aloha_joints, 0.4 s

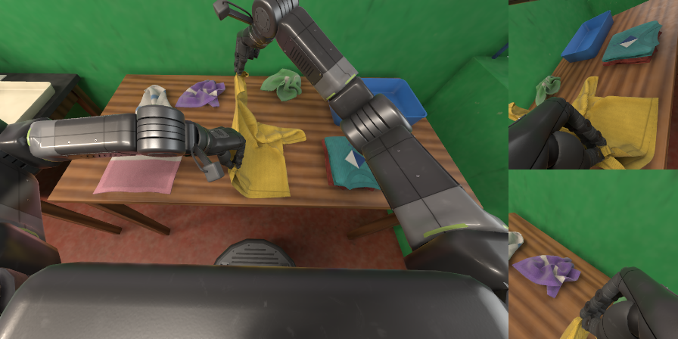R joints 77 4 -52 67 45 -75 42, 631 62 240, 0 28 -96, 98 21 6, 0, tips 15 39 125, 24 47 125, 6 49 126, -10 43 56, -22 42 51. L joints 77 48 -79 139 55 -69 50, 336 61 157, 0 -5 -100, -72 70 -4, 0, tips 14 -38 125, 24 -49 125, 7 -50 126, -10 -43 56, -22 -42 51. Torso joints 292. Base. Camera 82 3 566, 50 1 -87, 2 -100 0
[1.341, 0.838, -1.382, 2.428, 0.964, -1.201, 0.864, 0.00, 0.014, -0.038, 0.125, 0.024, -0.049, 0.125, 0.007, -0.050, 0.126, -0.010, -0.043, 0.056, -0.022, -0.042, 0.051, 1.346, 0.077, -0.910, 1.177, 0.786, -1.303, 0.733, 0.00, 0.015, 0.039, 0.125, 0.024, 0.047, 0.125, 0.006, 0.049, 0.126, -0.010, 0.043, 0.056, -0.022, 0.042, 0.051, 0.292, 0.000, 0.000, 0.000]

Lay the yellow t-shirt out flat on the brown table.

[1.252, 0.974, -1.432, 2.438, 0.885, -1.118, 0.761, 0.00, 0.020, -0.076, 0.105, 0.018, -0.030, 0.116, 0.004, -0.032, 0.115, -0.010, -0.043, 0.056, -0.022, -0.042, 0.051, 1.294, -0.010, -0.942, 1.096, 0.716, -1.209, 0.776, 0.00, 0.020, 0.076, 0.105, 0.017, 0.030, 0.116, 0.004, 0.032, 0.115, -0.010, 0.043, 0.056, -0.022, 0.042, 0.051, 0.292, 0.000, 0.000, 0.000]
